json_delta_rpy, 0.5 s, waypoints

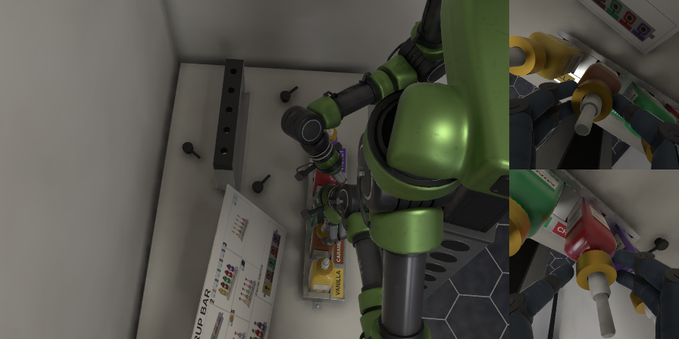R 197 -33 187, -7 -28 -96, 83 -55 10, 41, tips 0 -30 145, 12 29 146, -12 29 147. L 163 134 193, 3 22 -98, 61 -78 -15, 32, tips 0 25 146, 12 -24 147, -12 -24 146. Base. Camera 176 617 1548, 13 -39 -91, -96 -29 -1

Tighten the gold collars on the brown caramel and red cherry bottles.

{"right": {"position": {"x": 0.5, "y": 0.3, "z": -0.3}, "rotation": {"roll": -0.1, "pitch": 0.0, "yaw": -17.7}, "grip": 0.13, "thumb": {"thumb_x": 0.0, "thumb_y": 15.9, "thumb_z": -3.9}, "index": {"index_x": 0.0, "index_y": -12.5, "index_z": -2.1}, "middle": {"middle_x": 0.0, "middle_y": -14.0, "middle_z": -2.9}}, "left": {"position": {"x": 1.1, "y": 1.7, "z": 0.4}, "rotation": {"roll": 0.0, "pitch": 0.1, "yaw": 30.0}, "grip": 0.32, "thumb": {"thumb_x": 0.0, "thumb_y": 4.1, "thumb_z": -1.4}, "index": {"index_x": 0.0, "index_y": -3.0, "index_z": -1.0}, "middle": {"middle_x": 0.0, "middle_y": -5.3, "middle_z": 0.0}}, "base": {"forward": -0.1, "left": 0.2, "turn_left": 0.0}}
